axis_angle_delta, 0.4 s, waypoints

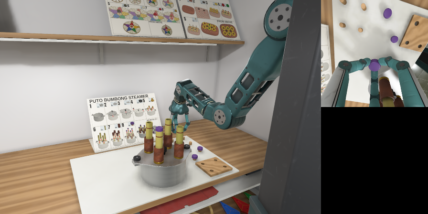R 521 217 158, 1 0 -100, -99 -17 -1, 23, tips 0 -19 151, 17 10 151, -18 10 151. Base. Camera -486 351 573, 96 -4 -28, -4 -100 2

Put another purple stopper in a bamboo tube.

position: -3.1 5.7 8.0; rotation: 0.00 0.03 1.00 6.6; gripper: 0.8; thumb: 0.0 1.4 -0.7; index: -1.8 -1.0 -1.0; middle: 1.9 -1.1 -1.1
base: 0.0 0.0 0.0
